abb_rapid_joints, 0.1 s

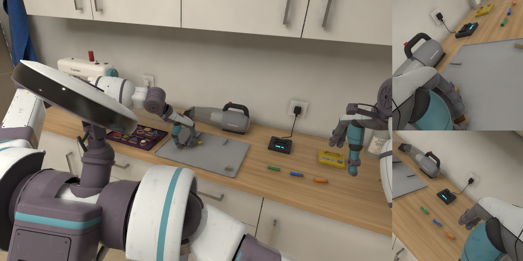R joints -29 68 113 117 99 -98 6, 384 -633 234, 0 0 -100, 100 0 0, 119, tips 21 -14 152, 30 130 154, 6 130 155. L joints 141 31 -99 114 80 -52 37, 675 -104 30, 0 -1 -100, -61 79 -1, 23, tips 21 -36 153, 34 -79 154, 9 -80 154. Torso joints 281. Base. Camera -274 -297 623, 87 13 -48, 16 -99 3
T_ROB_R: MoveAbsJ [-29.4,68.1,112.9,116.8,99.3,-97.9,6.4], vmax, fine, tool0;
T_ROB_R: g_MoveTo 119.0;
T_ROB_R: Set_thumb [21.3,-13.6,151.9];
T_ROB_R: Set_index [30.0,129.6,153.6];
T_ROB_R: Set_middle [5.7,130.2,154.5];
T_ROB_L: MoveAbsJ [140.5,31.5,-98.8,113.5,79.6,-51.9,36.6], vmax, fine, tool0;
T_ROB_L: g_MoveTo 23.3;
T_ROB_L: Set_thumb [21.4,-36.1,152.8];
T_ROB_L: Set_index [33.9,-79.5,154.4];
T_ROB_L: Set_middle [9.1,-80.1,154.5];
Set_torso [281.2];
Set_base [0.0,0.0,0.0];

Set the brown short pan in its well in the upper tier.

T_ROB_R: MoveAbsJ [-29.4,68.2,113.0,116.7,99.3,-98.0,6.4], vmax, fine, tool0;
T_ROB_L: MoveAbsJ [140.8,31.5,-99.4,113.6,79.5,-51.4,36.7], vmax, fine, tool0;
T_ROB_L: g_MoveTo 15.6;
T_ROB_L: Set_thumb [21.4,-40.1,152.8];
T_ROB_L: Set_index [33.9,-75.5,154.4];
T_ROB_L: Set_middle [9.1,-75.0,154.5];
Set_torso [280.1];
Set_base [0.0,-0.1,0.0];
